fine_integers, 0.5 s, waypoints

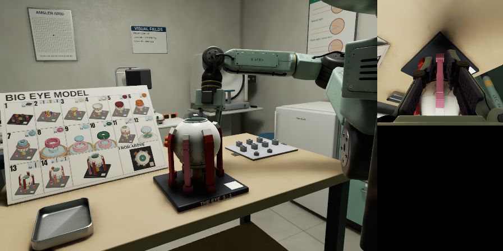R 595 182 101, -26 18 -95, -58 -82 0, 23. Base. Camera -59 412 282, 95 -25 -20, -26 -96 -4
59462,18184,10051,-28680,9106,4609,2321,0,0,0

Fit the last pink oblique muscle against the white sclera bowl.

62139,16382,14605,-28710,9092,4691,2321,20,-27,0
